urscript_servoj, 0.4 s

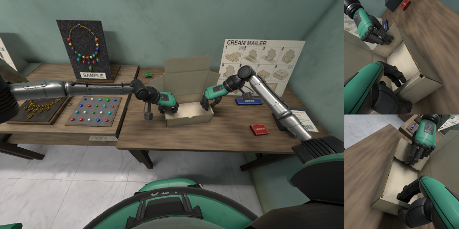R joints 31 45 -22 90 83 -84 -63, 471 -246 55, -4 0 -100, 17 99 -1, 1, tips 7 38 123, 23 53 124, 7 56 124, -10 43 56, -22 42 51. L joints 92 28 -112 94 88 -27 -24, 482 -36 43, 20 -1 -98, -8 100 -2, 39, tips 15 -20 125, 24 -76 126, 6 -74 126, -10 -40 66, -21 -39 59. Torso joints 261. Base. Head -7 49. Camera 122 -9 524, 57 -8 -82, -12 -99 1
servoj([0.5445, 0.7832, -0.3858, 1.5790, 1.4503, -1.4733, -1.0929]) # right
rq_move(251) # right
set_thumb([0.007, 0.038, 0.123]) # right
set_index([0.023, 0.053, 0.124]) # right
set_middle([0.007, 0.056, 0.124]) # right
set_ring([-0.010, 0.043, 0.056]) # right
set_little([-0.022, 0.042, 0.051]) # right
servoj([1.6025, 0.4944, -1.9579, 1.6425, 1.5424, -0.4628, -0.4253]) # left
rq_move(151) # left
set_thumb([0.015, -0.020, 0.125]) # left
set_index([0.024, -0.076, 0.126]) # left
set_middle([0.006, -0.074, 0.126]) # left
set_ring([-0.010, -0.040, 0.066]) # left
set_little([-0.021, -0.039, 0.059]) # left
set_torso([0.261])
set_base([0.000, 0.000, 0.0000])
set_head([-0.1168, 0.8502])

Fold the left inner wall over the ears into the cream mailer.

servoj([0.5423, 0.7815, -0.3885, 1.5735, 1.4494, -1.4732, -1.0997]) # right
rq_move(255) # right
set_thumb([0.013, 0.074, 0.104]) # right
set_index([0.021, 0.045, 0.121]) # right
set_middle([0.004, 0.031, 0.106]) # right
set_ring([-0.010, 0.044, 0.055]) # right
servoj([1.6059, 0.4890, -1.9588, 1.6390, 1.5432, -0.4720, -0.4274]) # left
rq_move(210) # left
set_thumb([0.015, -0.031, 0.123]) # left
set_index([0.024, -0.069, 0.124]) # left
set_middle([0.006, -0.068, 0.124]) # left
set_ring([-0.010, -0.040, 0.063]) # left
set_little([-0.021, -0.040, 0.057]) # left
set_base([0.000, 0.000, 0.0001])
set_head([-0.1183, 0.8490])
